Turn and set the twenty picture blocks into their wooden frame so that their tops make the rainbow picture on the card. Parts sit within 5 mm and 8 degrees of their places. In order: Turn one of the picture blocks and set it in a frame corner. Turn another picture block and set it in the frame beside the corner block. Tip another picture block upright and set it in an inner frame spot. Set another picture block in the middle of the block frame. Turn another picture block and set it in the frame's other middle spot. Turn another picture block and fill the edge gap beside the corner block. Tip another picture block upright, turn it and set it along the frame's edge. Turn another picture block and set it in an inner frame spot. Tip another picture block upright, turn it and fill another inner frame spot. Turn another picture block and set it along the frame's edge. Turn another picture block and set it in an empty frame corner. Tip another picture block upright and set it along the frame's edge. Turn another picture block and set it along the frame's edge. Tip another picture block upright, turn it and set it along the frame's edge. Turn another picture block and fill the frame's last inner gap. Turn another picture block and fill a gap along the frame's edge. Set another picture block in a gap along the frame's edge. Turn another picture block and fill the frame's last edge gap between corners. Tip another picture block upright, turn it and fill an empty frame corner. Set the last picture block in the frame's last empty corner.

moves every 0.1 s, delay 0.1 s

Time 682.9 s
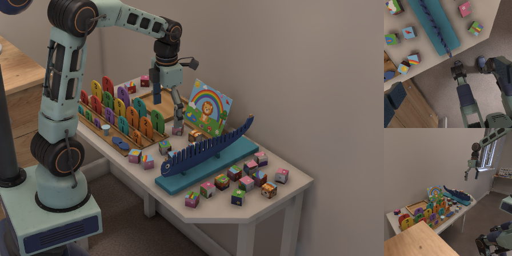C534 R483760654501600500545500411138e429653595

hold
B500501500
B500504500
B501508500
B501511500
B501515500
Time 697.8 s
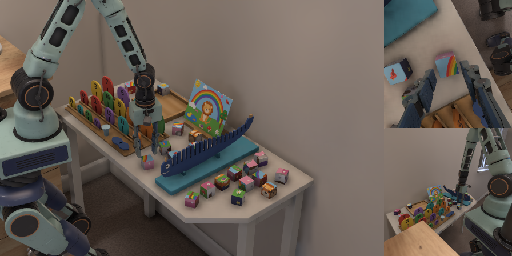C534 R464813683500600500408500460044e424664680

R501513499
R500509500
R500505500
R500502500
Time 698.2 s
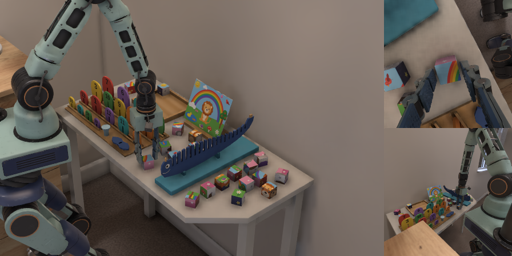C534 R464818682500600500409500459044e429667680

hold
hold
R500500500500500500481
hold
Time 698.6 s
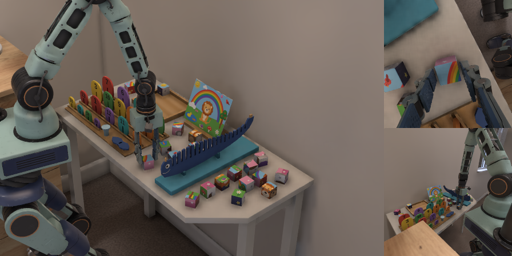C534 R464818682500600500409500459044e430667680

hold
hold
hold
hold
R500490501
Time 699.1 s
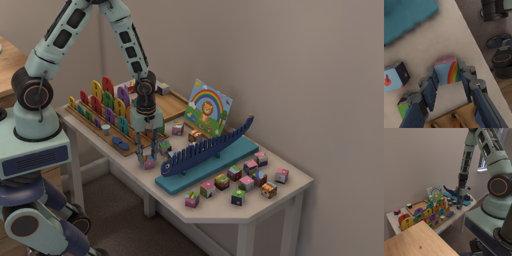C534 R464818682500600500409500459035e430667680

R500478503500499500500
R500460513500494500500
R501446526500488500500
R501438543499480500500
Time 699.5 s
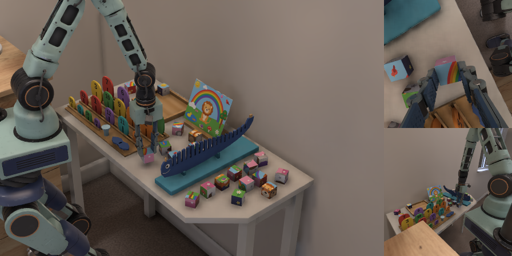C534 R464809685500600501410501456035e421662680

R501439555499475501500
R502449561500472501500
R502461563500471501500
R501479563500471500500
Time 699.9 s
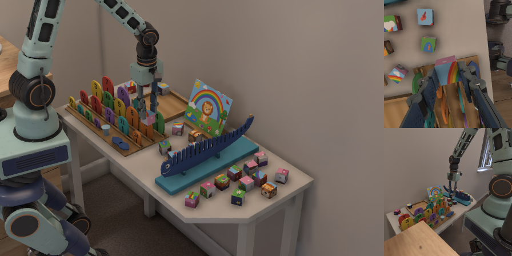C534 R465784707500600500430500428035e405656678

R501493565501470500500
R501500564501470500500
R502501563501471500500
R501501563501471500500
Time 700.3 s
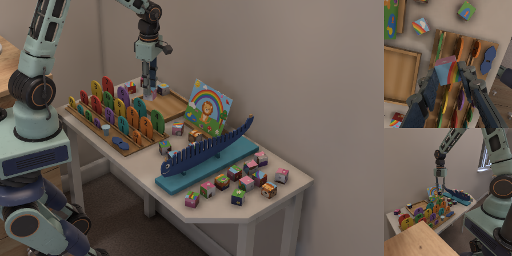C534 R465778734500600499468499405035e409659688

R501501563501471500500
R502500562501472500500
R502503562501472500500
R501517563501471500500
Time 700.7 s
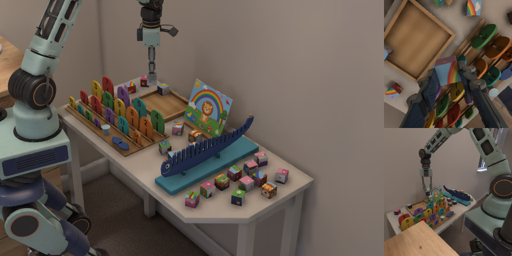C534 R466779761500600499511499401035e416669701

R501534562502471500500
R502551558502474500500
R502560550502477500500
R501549534501485499500
